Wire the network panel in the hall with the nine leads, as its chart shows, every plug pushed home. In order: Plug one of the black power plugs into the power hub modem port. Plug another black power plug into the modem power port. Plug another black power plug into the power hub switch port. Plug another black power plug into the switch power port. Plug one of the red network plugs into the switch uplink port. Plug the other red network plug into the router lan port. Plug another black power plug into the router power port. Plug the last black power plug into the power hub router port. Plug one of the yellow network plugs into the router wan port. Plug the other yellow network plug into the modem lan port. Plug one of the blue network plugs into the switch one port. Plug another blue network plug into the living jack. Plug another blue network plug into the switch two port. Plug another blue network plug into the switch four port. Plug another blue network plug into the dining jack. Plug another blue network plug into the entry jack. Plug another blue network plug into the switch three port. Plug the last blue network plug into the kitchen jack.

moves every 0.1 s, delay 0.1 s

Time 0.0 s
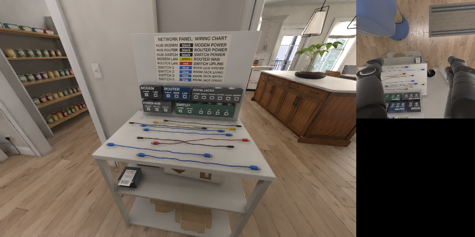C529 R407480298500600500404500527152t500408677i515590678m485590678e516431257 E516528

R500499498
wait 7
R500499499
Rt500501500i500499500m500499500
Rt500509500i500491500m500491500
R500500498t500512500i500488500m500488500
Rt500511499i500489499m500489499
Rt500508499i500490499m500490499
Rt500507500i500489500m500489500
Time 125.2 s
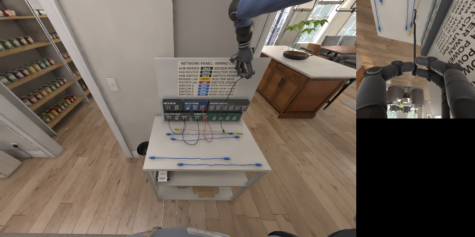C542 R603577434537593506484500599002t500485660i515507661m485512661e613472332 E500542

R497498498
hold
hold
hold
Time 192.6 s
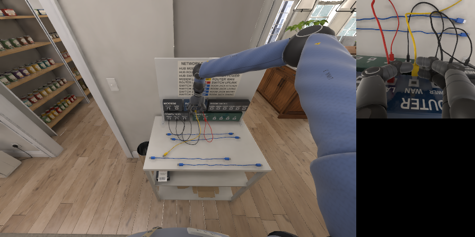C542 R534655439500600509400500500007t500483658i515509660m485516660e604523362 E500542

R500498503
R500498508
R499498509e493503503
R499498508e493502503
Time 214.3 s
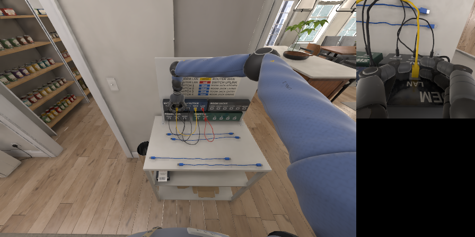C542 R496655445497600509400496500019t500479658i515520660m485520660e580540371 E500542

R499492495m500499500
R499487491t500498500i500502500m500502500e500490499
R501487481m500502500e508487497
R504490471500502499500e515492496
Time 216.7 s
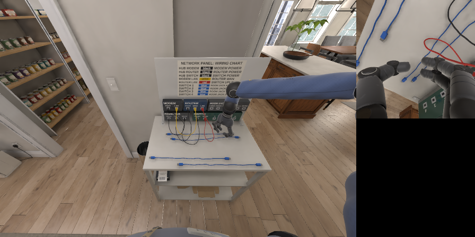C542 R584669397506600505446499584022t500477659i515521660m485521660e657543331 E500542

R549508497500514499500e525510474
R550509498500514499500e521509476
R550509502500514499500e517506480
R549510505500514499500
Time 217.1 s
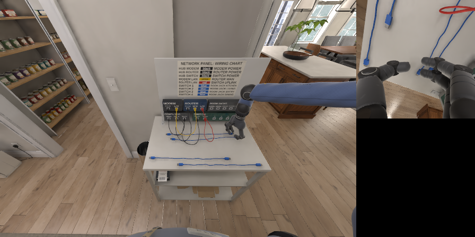C542 R603672397507600503463500593022t500477659i515521660m485521660e664545322 E500542

R544511514500514499500
R539515523500513499500
R531516530500513499500
R523517531500512499500
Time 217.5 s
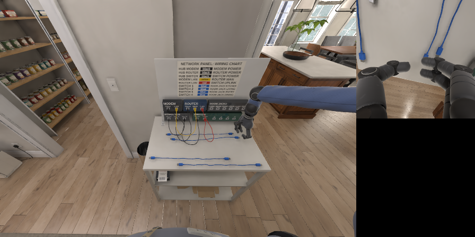C542 R624681406508600500486501599022t500477659i515521660m485521660e666551320 E500542

R513517523501508499500
R507515514501504499500
R502508505
R499500500502500500500
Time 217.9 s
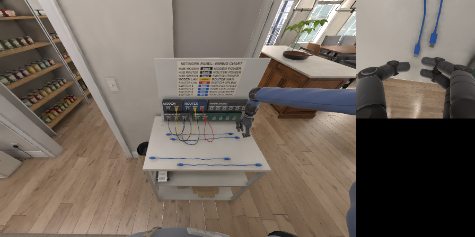C542 R629688413508600499494501600022t500477659i515522660m485521660e662555324 E500542

hold
hold
R498499500500500500500
hold
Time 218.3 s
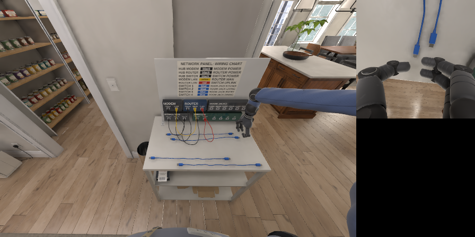C542 R628687413508600500494500600022t500477659i515522660m485521660e663555324 E500542

R496501500500501500500
R491506499500503500500
R486512498500504500500
R483518498500504499500
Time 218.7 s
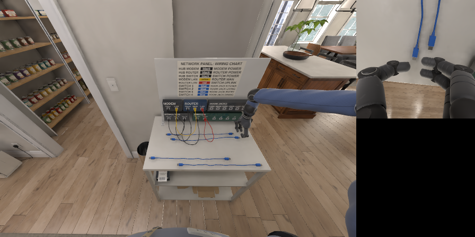C542 R625691413508600500497500600022t500477659i515522660m485521660e661557326 E500542

R485519498500504499500
R489517498500503500500
R494514498
R497511499501501500500
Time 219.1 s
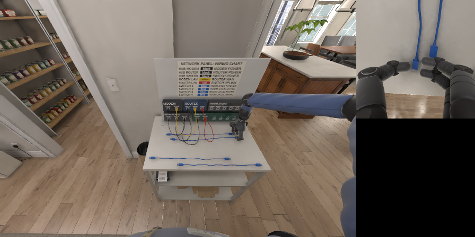C542 R621699413508600499502501600022t500477659i515522660m485521660e659562329 E500542

R499508495
R499503489
R499502484
R499501483i500501501e505500495
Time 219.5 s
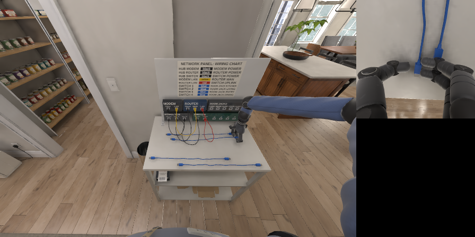C542 R621701410508600500502500600022t500477659i515522660m485522660e661564327 E500542

R498500487
R497499495
R498498501
hold
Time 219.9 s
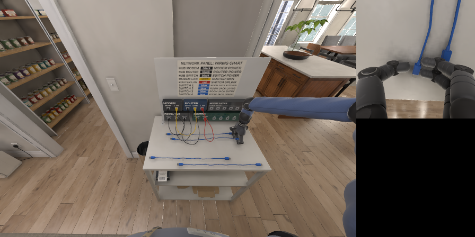C542 R620701407508600500502500600023t500477658i515522660m485522660e661562326 E500542

R499498499
hold
hold
R499498500500507500500
R500499501500512501500
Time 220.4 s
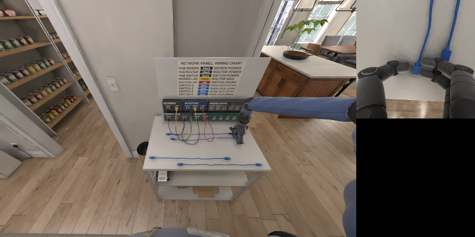C542 R620701407508600499506500600023t500477658i515522660m485522660e661562326 E500542

R499501501500509501500
R499503500
hold
R499500499
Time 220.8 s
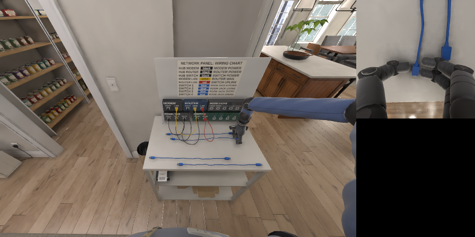C542 R620702408507600499514500599022t500477658i515521660m485522660e661564326 E500542

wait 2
Rt500505500i500496501m500496500
Rm500495500
Rt500505500i500496501m500495500
Rt500503500i500495500m500495500
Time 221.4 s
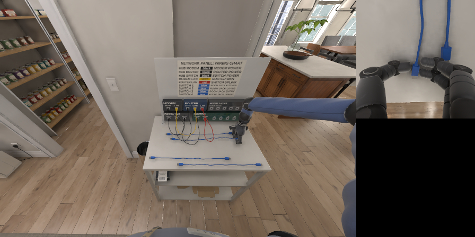C542 R620702408507600499514500599015t500481658i515518660m485518660e661564326 E500542

Rt500503500m500495500
Rt500498500i500496501m500500499
Ri500496501
Ri500495500m500501499
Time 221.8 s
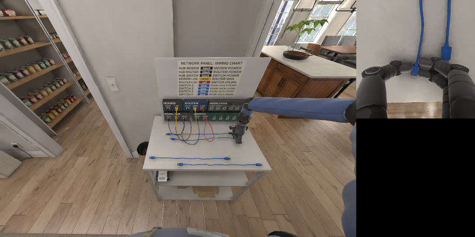C542 R620702408507600499514500599011t500481659i515514660m485516660e661564326 E500542

Ri500495500
Ri500495500
Ri500495500
Rt500503499i500500499m500499500
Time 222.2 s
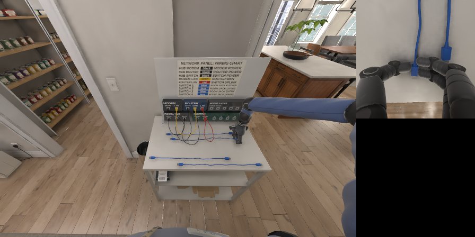C542 R620702408507600499514500599011t500479659i515509660m485517660e661564326 E500542

Rt500505498i500499499m500497499
Rt500508497i500497498m500495498
hold
Rm500495498
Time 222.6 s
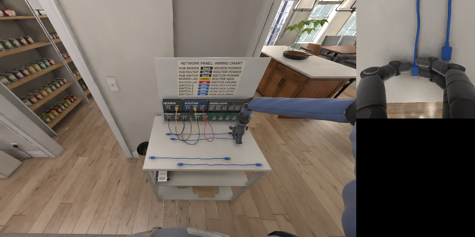C542 R620702408507600499514500599008t500482658i515509659m485516660e661564326 E500542

Rt500506497i500496498
hold
hold
hold
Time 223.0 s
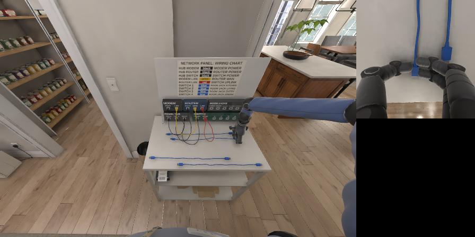C542 R620702408507600499514500599008t500482658i515509659m485516660e661564326 E500542

hold
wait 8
R499495499t500508496i500494497m500493497
R500490499500500499500t500513493i500490495m500489495
R502479499500500498500t500517491i500486493m500486493
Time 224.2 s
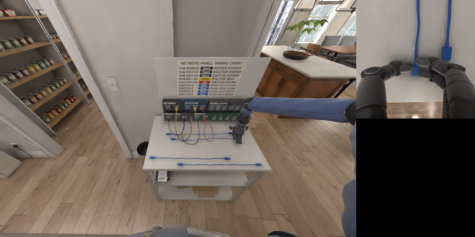C542 R620701408507600499514500599008t500483658i515509659m485516660e661563326 E500542

R503467499500500496500t500517490i500486492
R506456499499499494500m500485493e499480502
R509449499499499493500t500517490i500486492
R514448499499499493500
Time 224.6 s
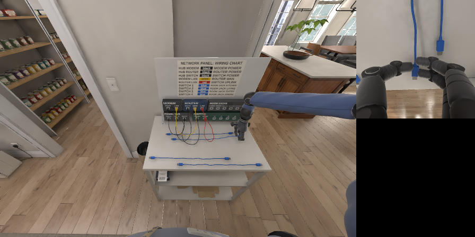C542 R623687408513599499513500599006t500483658i515509659m485515660e663555324 E500542

R521451499498498494500e501478498
R529454499498497494500e502477496
R535456499499497494500e505481492
R537459499499497494500e507484489
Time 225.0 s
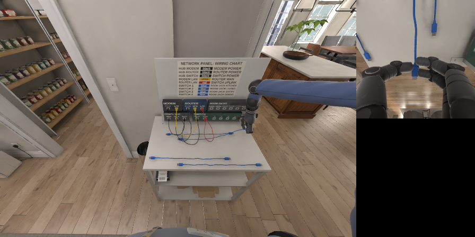C542 R634666408522598498510499600006t500483658i515509660m485515660e666545320 E500542

R538459499499496494500e506480489
R537458499499495494500e504475490
R537458498499495494500e503470489
R540460498499495494500e504473487
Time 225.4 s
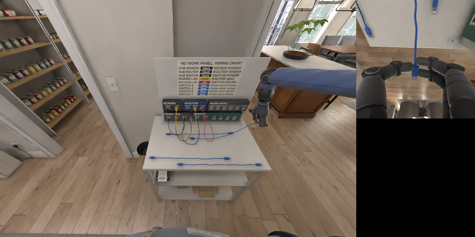C542 R650649408529596499503500600006t500483658i515509660m485515660e669534314 E500542

R542463499500494495500e505479486
R544466499500493495500e507484484
R544467498500492495500e508488483
R544468498500491495500e509492482
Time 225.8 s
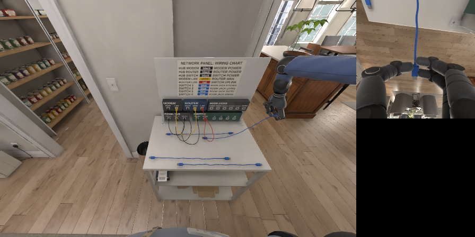C542 R667636408534594502495500600006t500483658i515509660m485515660e671527308 E500542

R539466498500491496500e508493483
R516461499500494497500e501481488
R490455501501496498500e490466499
R469454502e482458507
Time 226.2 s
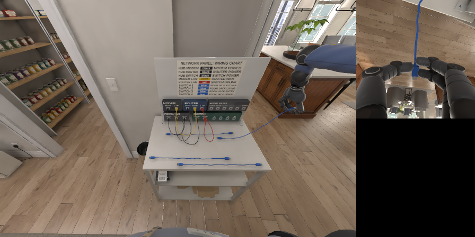C542 R681619408538592507482500598006t500483658i515509660m485515660e672516299 E500542

R460457501e478459511
R456461501e475460514
R455465501499501500500e473463514
R454467501e472466515
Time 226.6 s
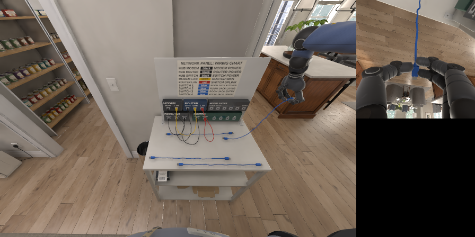C542 R668604408539592508481500598006t500483658i515509660m485515660e666502301 E500542

R452469501499501501500e472468514
R450471502e471470515
R449473501500501501500e470473515
R448474502e469475515
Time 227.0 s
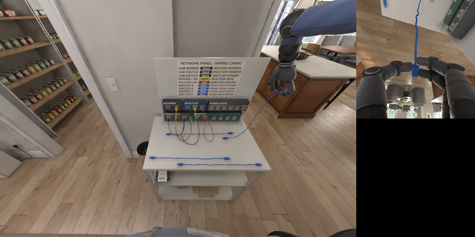C542 R645589410539592507482500598006t500483658i515509660m485515660e651483307 E500542

R447476502499501501500e469478515
R447479502e468479515
R450482501e464473512
R457485501500500501500e468477509
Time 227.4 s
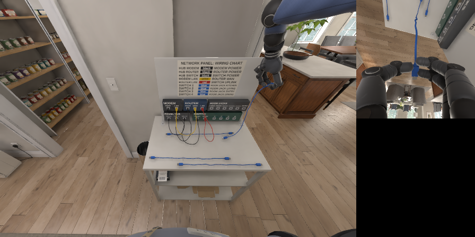C542 R623580411539592507483500599006t500483658i515509660m485515660e636471313 E500542

R467489500e479489508
R481494499e491499506
Re499502504
hold
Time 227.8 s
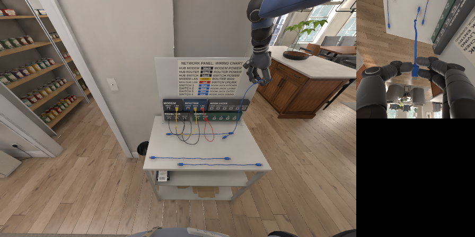C542 R612576411538592507483500598006t500483658i515509660m485515660e631467314 E500542

R499499499500500501500
hold
hold
hold
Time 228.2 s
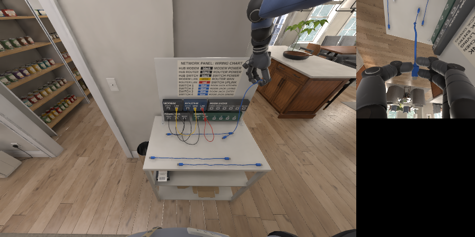C542 R612577411537593507483500598006t500483658i515509660m485515660e630467314 E500542

hold
hold
hold
R499483498e494492496
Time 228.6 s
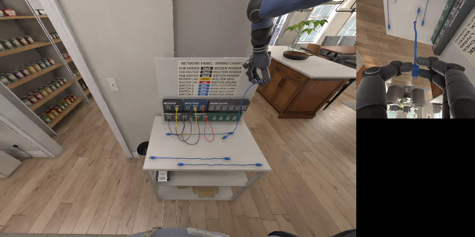C542 R612577411537593507483500598006t500483658i515509660m485515660e630467314 E500542

R498468496e484477488
R494461493500499500500e484475485
R490462491500498500500e490482487
R488466490500496500500e494487488
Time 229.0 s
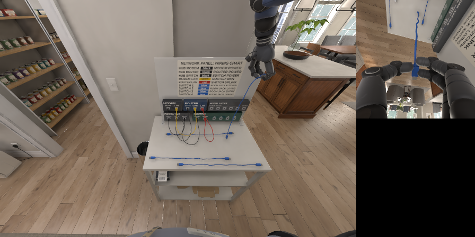C542 R611565410537593507482500598006t500483658i515509660m485515660e625457307 E500542

R486471489500496500500
R483483487499495500500
R479493487499494500500
R474498487500494500500
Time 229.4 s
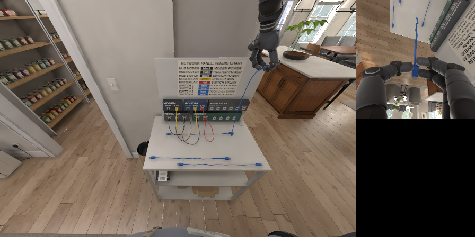C542 R605555405537593510474500597006t500483658i515509660m485515660e623453303 E500542

R470499487500493500500
R466499487500492500500e494495499
R462498488500491500500e491494500
R458497489500490501500e490495502
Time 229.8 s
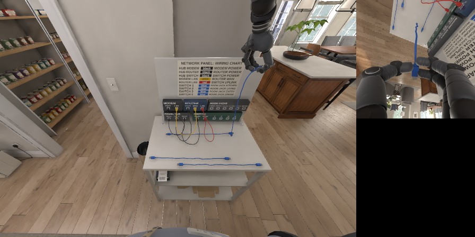C542 R592555400536592514464500593006t500483658i515509660m485515660e620450301 E500542

R455499491499489501500e489497504
R453499493499489501500e486497507
R452499495500489501500e484497509
R451498498500489501500e482496510
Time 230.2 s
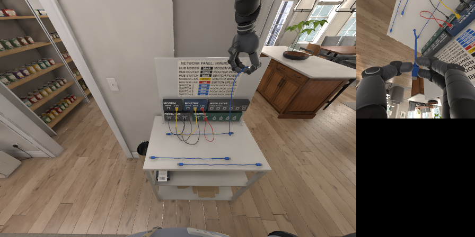C542 R575555398533592519451500587006t500483658i515509660m485515660e615448303 E500542

R450499500500489501500e479497512
R452499502500490500500e478499513
R454499504500490501500e479500513
R458499505500491501500e481500512
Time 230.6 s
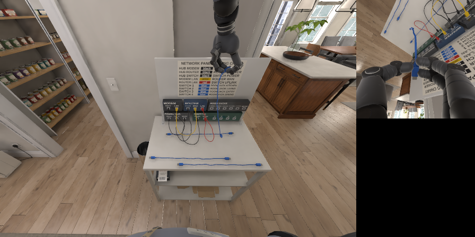C542 R552555399530592524436501577006t500483658i515509660m485515660e602445308 E500542

R462498504500492501500e482500512
R466498503500493501500e484501510
R470500503500493501500e486502510
R473505502500494500500
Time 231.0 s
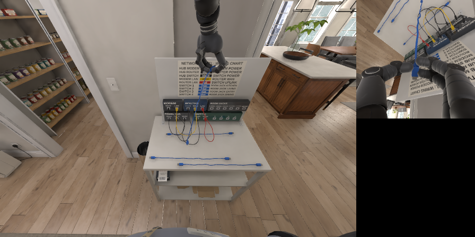C542 R536555401526593527428500569006t500483658i515509660m485515660e594444312 E500542

R477510502500495500500
R481514501500496501500
R485516501500497501500
R490517500
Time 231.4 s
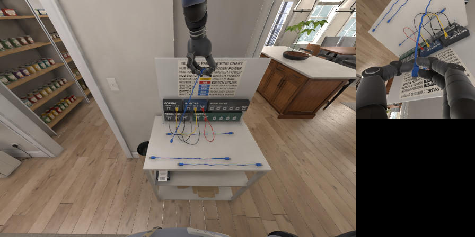C542 R528561403524593528423501564006t500483658i515509660m485515660e590446317 E500542

R493516499501499500500e497507510
R496509498
hold
hold
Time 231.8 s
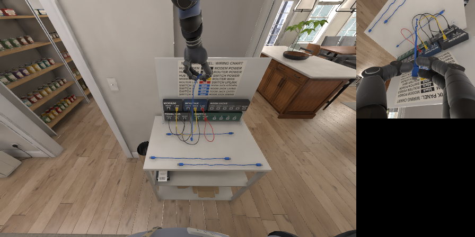C542 R525566403524592529422500563006t500483658i515509660m485515660e589448319 E500542

hold
hold
hold
R498499499
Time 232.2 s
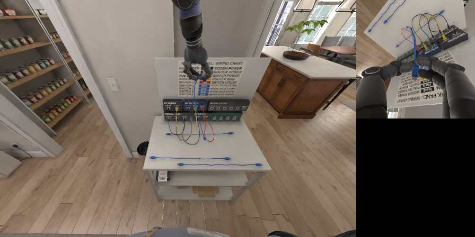C542 R525566403524593529422500563006t500483658i515509660m485515660e589448319 E500542

hold
hold
hold
hold
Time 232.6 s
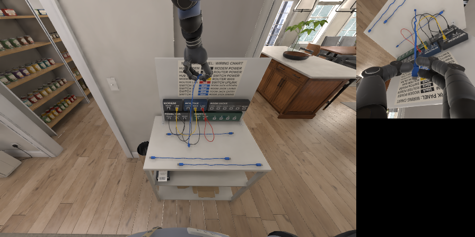C542 R525566403524593529422500563006t500483658i515509660m485515660e589448319 E500542

hold
hold
hold
hold
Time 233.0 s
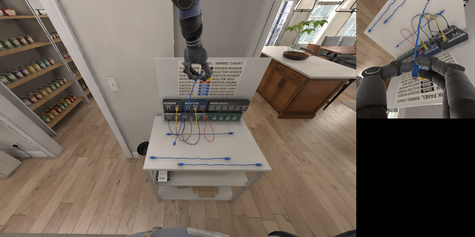C542 R525566403524593529422500563006t500483658i515509660m485515660e589448319 E500542

hold
R510509494499498501500
R522521490498496502500
R532529488497495502500e538516502
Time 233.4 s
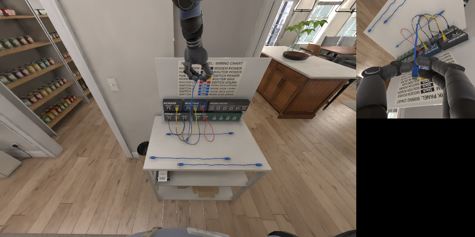C542 R529569402523593529421500561006t500483658i515509660m485515660e596450320 E500542

R535532487497495502500e538517501
R534533487498495502500e547529506
R533535487498495502500e553539510
R534536488497495501500
